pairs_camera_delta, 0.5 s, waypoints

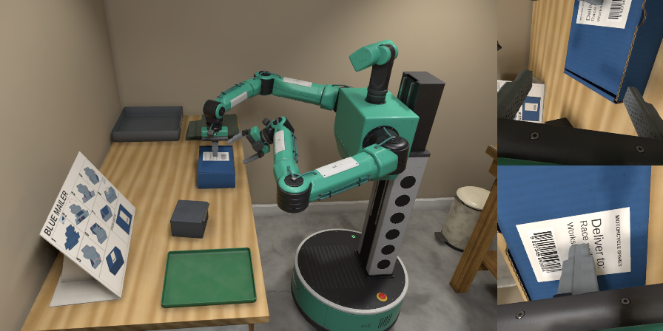R -147 -53 1612, -2 86 52, -100 3 -9, 0. L -42 -57 1486, -84 41 36, 54 69 48, 102. Base. Camera 880, 2 -85 -52

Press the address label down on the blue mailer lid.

R: position x=+35 y=+5 z=+6 rotation rx=-0.1 ry=+0.0 rz=-0.1 grip=+1 | L: position x=-4 y=+12 z=-42 rotation rx=+0.9 ry=+5.3 rz=-8.6 grip=+8 | base forward=+0 left=+0 turn_left=+0.0
